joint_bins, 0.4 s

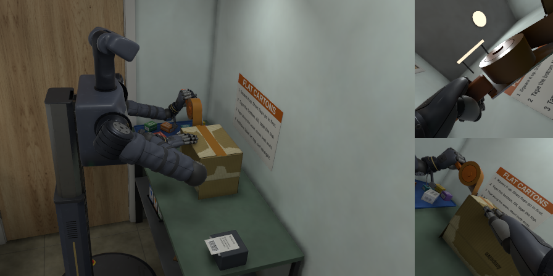R joints 60 0 -107 116 -7 -91 92, 362 169 175, 38 21 -90, 79 42 44, 30, tips 56 104 74, 27 143 97, 4 153 102, -18 145 97, -40 124 84. L joints 4 50 -8 59 27 82 3, 521 523 300, 95 -5 32, 31 43 -85, 0, tips 15 -60 104, 20 -39 78, 4 -34 76, -7 -28 73, -18 -28 74. Torso joints 768. Base. Camera 71 -1348 1153, 23 83 -50, 97 -22 8

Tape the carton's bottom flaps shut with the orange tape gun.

128 128 128 128 128 128 128 38 128 128 128 128 129 128 128 128 128 128 128 128 128 128 128 135 123 123 115 122 137 130 0 128 128 128 128 128 128 128 128 128 128 128 128 128 128 128 128 128 128 128
